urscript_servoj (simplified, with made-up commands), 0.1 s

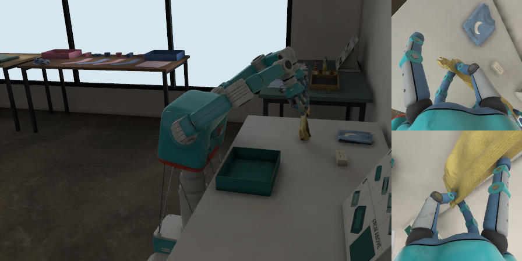R joints 134 38 -85 74 -80 86 -119, 567 -39 223, 48 2 -88, 88 6 48, 2, tips 0 -8 122, 85 0 118, 0 7 122, -85 0 117. L joints 124 71 -76 96 -84 92 57, 546 255 223, 47 3 -88, 88 6 47, 0, tips 0 5 123, 75 0 122, 0 -9 123, -75 0 122. Torso joints 221. Base. Camera 699 -1791 781, -33 88 -35, 94 34 -4
right: servoj([2.3349, 0.6621, -1.4825, 1.2905, -1.3914, 1.4948, -2.0711])
right: rq_move(252)
right: set_thumb([0.000, -0.008, 0.122])
right: set_index([0.085, 0.000, 0.118])
right: set_middle([0.000, 0.007, 0.122])
right: set_ring([-0.085, 0.000, 0.117])
left: servoj([2.1601, 1.2380, -1.3335, 1.6805, -1.4589, 1.6020, 0.9934])
left: rq_move(255)
left: set_thumb([0.000, 0.005, 0.123])
left: set_index([0.075, 0.000, 0.122])
left: set_middle([0.000, -0.009, 0.123])
left: set_ring([-0.075, 0.000, 0.122])
set_torso([0.221])
set_base([0.000, 0.000, 0.0000])

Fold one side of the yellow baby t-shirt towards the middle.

right: servoj([2.3226, 0.7033, -1.4811, 1.4273, -1.3924, 1.4788, -1.9799])
right: rq_move(255)
right: set_thumb([0.000, 0.012, 0.108])
right: set_index([0.085, 0.000, 0.117])
right: set_middle([0.000, -0.022, 0.098])
right: set_ring([-0.085, 0.000, 0.118])
left: servoj([2.1374, 1.2815, -1.3273, 1.7916, -1.4441, 1.5924, 1.0570])
left: rq_move(254)
left: set_thumb([0.000, -0.018, 0.106])
left: set_index([0.076, 0.000, 0.122])
left: set_middle([0.000, 0.022, 0.099])
set_base([0.000, 0.000, -0.0003])
